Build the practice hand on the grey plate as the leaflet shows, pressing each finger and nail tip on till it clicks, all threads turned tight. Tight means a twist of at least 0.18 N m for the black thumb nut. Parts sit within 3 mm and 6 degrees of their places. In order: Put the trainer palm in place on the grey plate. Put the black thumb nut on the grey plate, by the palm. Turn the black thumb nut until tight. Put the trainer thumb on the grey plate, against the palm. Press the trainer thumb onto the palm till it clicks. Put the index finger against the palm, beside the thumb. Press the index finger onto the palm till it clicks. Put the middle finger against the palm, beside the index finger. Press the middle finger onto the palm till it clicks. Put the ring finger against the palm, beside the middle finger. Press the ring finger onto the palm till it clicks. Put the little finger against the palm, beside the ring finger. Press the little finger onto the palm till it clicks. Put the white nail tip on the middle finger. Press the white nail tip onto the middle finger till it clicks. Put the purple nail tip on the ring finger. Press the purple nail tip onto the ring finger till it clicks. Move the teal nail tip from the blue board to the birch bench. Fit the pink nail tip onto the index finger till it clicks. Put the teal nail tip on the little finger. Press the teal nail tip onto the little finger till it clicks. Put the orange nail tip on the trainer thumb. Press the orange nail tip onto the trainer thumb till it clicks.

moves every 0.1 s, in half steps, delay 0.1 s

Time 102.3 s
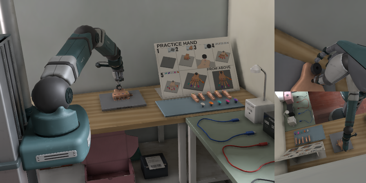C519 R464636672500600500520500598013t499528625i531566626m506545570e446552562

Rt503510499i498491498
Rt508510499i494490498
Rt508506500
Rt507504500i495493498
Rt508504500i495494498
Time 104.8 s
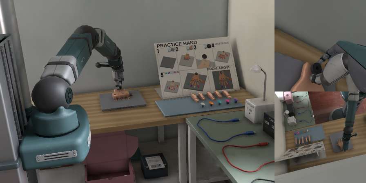C519 R464636672500600500520500598016t515525624i515569626m507544574e446552562

Rt500505500i500494500
Rt500502499i500497499
Rt501506498i501493498m500500498
Rt501511497i502488497m500500497
Rt501513497i502487497m500500497
Rm500500497
Ri501487496m500500497
Rm500500497
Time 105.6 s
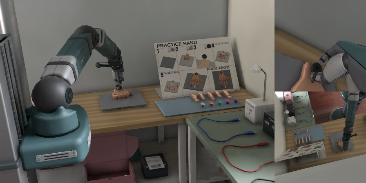C519 R465636672500600500520500598012t515528624i516566626m507544570e446552562

Rm500500497
hold
Rm500500497
hold
Rm500500497
hold
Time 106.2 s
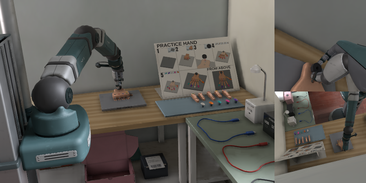C519 R464636672500600500520500598012t515528624i515566625m507544564e446552562

hold
Rm500501498
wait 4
Rt501509498i502491498m500500501
Rt500497500i500503500m500500502
Rt499495500i501505500m500500503
Rt494497500i506503500
Rt488501500i512499500m500500502
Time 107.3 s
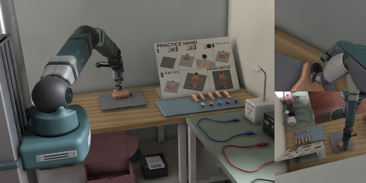C519 R464636672500600500520500598018t514525624i516570625m507545565e446552562

Rt484506500i514494500m500499502
Rt488508500i511492500
Rt496510500i503491499m500500502
Rt506512499i496488497
Rt511514498i493486496
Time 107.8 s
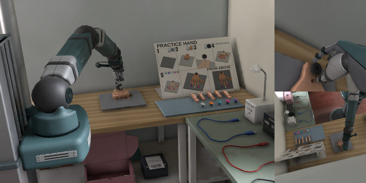C519 R464636672500600500520500598005t498533625i531562625m507544567e446552562

Rt512508499i493489497
Rm500500501
Rt512508499
Rt512509498i494489496
Rt513510497i493489495
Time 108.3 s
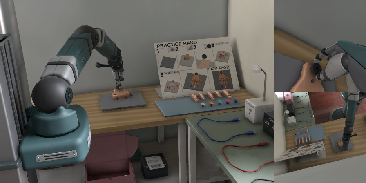C519 R464636672500600500520500598006t503533625i528562626m507545569e446552562

Rt513511496i492489495
Rt513512496i493488495
Rt513513496i495487496
Rt511514496i497486496
Rt504499500i497500500
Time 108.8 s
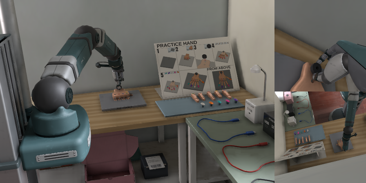C519 R465636672500600500520500598012t512528625i517566625m507545569e446552562

Rt502496500i499503500
Rt500495500i500504500
Rt497497500i504503500
Rt490500500i509500500
Rt485505500i514495500
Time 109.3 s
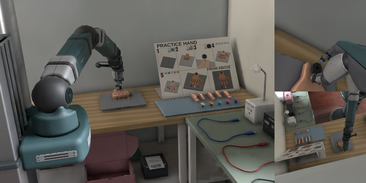C519 R464636672500600500520500598019t513524625i517571626m507545569e446552562

Rt486508499i514492499
Rt493509499i507492499
Rt502511499i499490498
Rt509514499i493487497
Rt511513498i493486496
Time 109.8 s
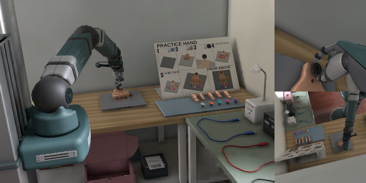C519 R464636672500600500520500598003t500535624i531561625m507545569e446552562

Rt512508500i494490497
Rt512507499i494490496
Rt513508499i493490496
Rt513509497i493489495
Rt513510497i493489496
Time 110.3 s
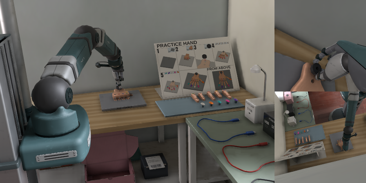C519 R464636672500600500520500598006t504532625i527563626m507545569e446552562

Rt513511496i493488495
Rt512513496i494487496
Ri495486496
Rt508515496i498486496
Rt502498499i498502499
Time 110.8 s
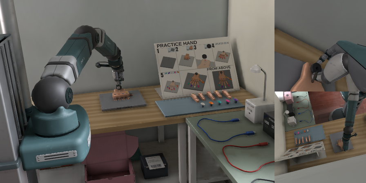C519 R465636672500600500520500598012t514528625i516566626m507545569e446552562

Rt500495499i500505499
Rt498496500i502504500
Rt492498500i507501500
Rt487503500i513497500
Rt484507500i514493500
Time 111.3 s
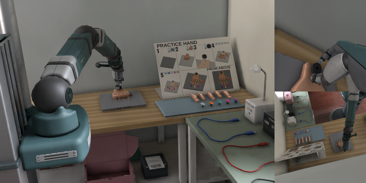C519 R464636672500600500520500598018t510524624i520570625m507545569e446552562

Rt489509500i510492500
Rt498510499i502491499
Rt508513499i495488498
Rt511514498i492486496
Rt512508500i493489497
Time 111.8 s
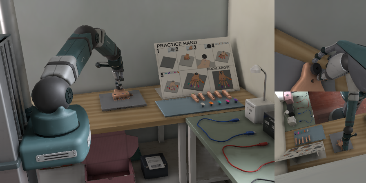C519 R464636672500600500520500598002t500535624i530561625m507545569e446552562

Rt512507499
Rt513507499i494489496
Rt513508498i494489496
Rt513509497i493489495
Rt513511496i493488495
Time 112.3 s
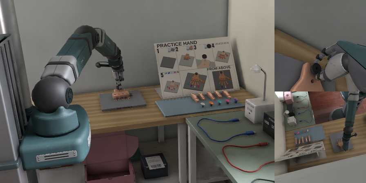C519 R465636672500600500520500598007t504532625i526564626m507545569e446552562

Rt513512496i494487495
Rt512513496i495486496
hold
Rt504498500i497501500
Rt502496500i499503500
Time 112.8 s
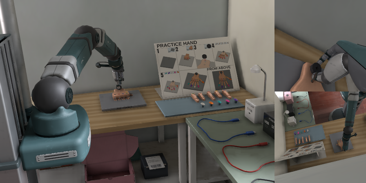C519 R465636672500600500520500598012t514528625i515567626m507545569e446552562

Rt500495500i500504500
Rt496497500i504502500
Rt490501500i511499500
Rt485506499i515494499
Rt486508499i513493499
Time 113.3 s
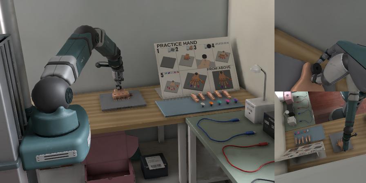C519 R464636672500600500520500598018t507524625i523569626m507545569e446552562

Rt494509500i505492499
Rt504512500i497489498
Rt511514499i493486497
Rt512509499i493489497
Rt512507499
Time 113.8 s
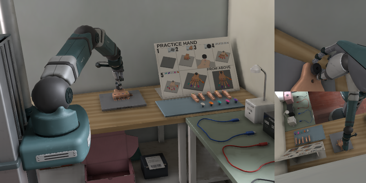C519 R464636672500600500520500598002t501535624i530560625m507545569e446552562

Ri494490496
Rt512509498i494490496
Rt512510497i493489495
Rt513511496i493489495
Rt513512496i494488495
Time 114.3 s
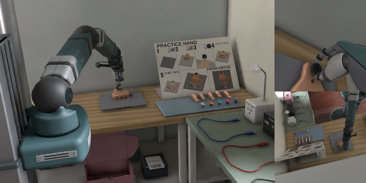C519 R464636672500600500520500598009t505531625i524564626m507545569e446552562

Rt512513496i495487496
Ri496486496
Rt504499500i496500500
Rt502497500i498503500
Rt501496500i499504500
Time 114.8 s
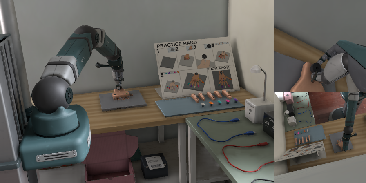C519 R464636672500600500520500598014t514527625i515567626m507545569e446552562

Rt498497500i502503500
Rt492500500i508500500
Rt486504500i514496500
Rt485508499i514493499
Rt491509499i509492499
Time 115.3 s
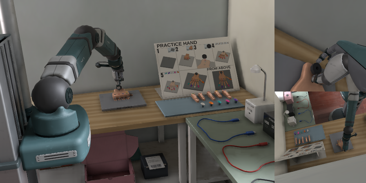C519 R464636672500600500520500598016t504526625i526568626m507545569e446552562

Rt500510500i500490499
Rt508513499i494487497
Rt511514498i492486496
Rt512508499i493489496
hold
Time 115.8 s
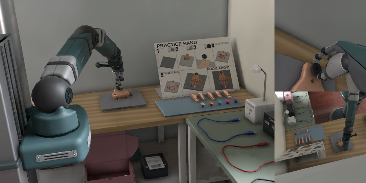C519 R464636672500600500520500598002t500536624i529561625m507545569e446552562

Rt513507499i494489496
Rt513509498i493489496
Rt514510497i493488495
Rt513511496i493488495
Rt513512496i495487495
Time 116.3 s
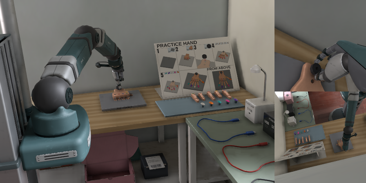C519 R465636672500600500520500598010t506530625i523565626m507545569e446552562

Ri495486496
Rt509515496
Rt502498500i497501500
Rt500495500i500504500
Rt499495499i501504499
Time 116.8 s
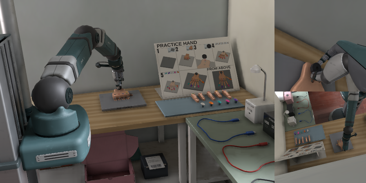C519 R465636672500600500520500598014t515527625i515568626m507545569e446552562

Rt494498499i506502499
Rt488502500i512498500
Rt484506500i515494500
Rt488508500i512492500
Rt497510500i504491500
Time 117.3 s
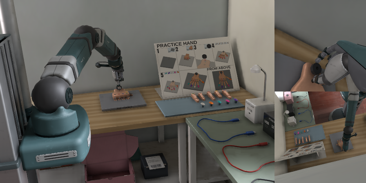C519 R464636672500600500520500598014t501527625i529567625m507545569e446552562

Rt506513499i496488498
Rt511514498i492486496
Rt512508499i493489496
hold
Rt512508499i494490496
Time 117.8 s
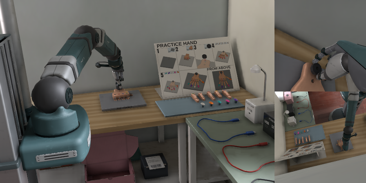C519 R464636672500600500520500598004t502534624i529561625m507545569e446552562

Rt512509498i493490496
Rt512510497i492489495
Rt513511496i492489495
Rt513512496i494488495
Rt512514496i495487496
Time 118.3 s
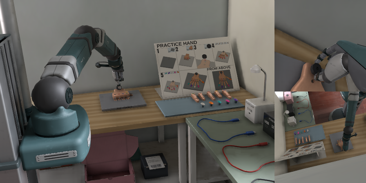C519 R464636672500600500520500598011t508529625i521565625m507545569e446552562

hold
Rt503499500i497500500
Rt501496500i499503500
Rt501495500i500504500
Rt497497499i503503499
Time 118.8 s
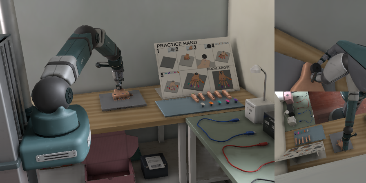C519 R465636672500600500520500598016t514525625i515569626m507545569e446552562

Rt490501500i509500500
Rt485505500i514495500
Rt486508500i514492500
Rt493509499i507491499
Rt502511499i499490498
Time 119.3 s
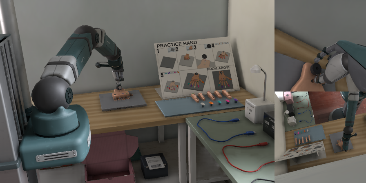C519 R464636672500600500520500598011t499529625i531565625m507545569e446552562

Rt509514499i493487497
Rt511513498i493486496
Rt512508499i494489497
Ri494490496
Rt513507499i493490496
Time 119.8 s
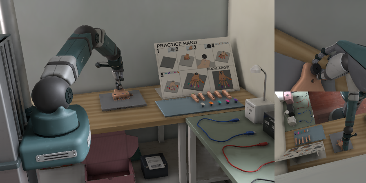C519 R464636672500600500520500598003t502535624i529561625m507545569e446552562

Rt512509498i492490496
Rt513510497i492489496
Rt513511496i493488495
Rt512513495i495487495
Rt510514495i496486495
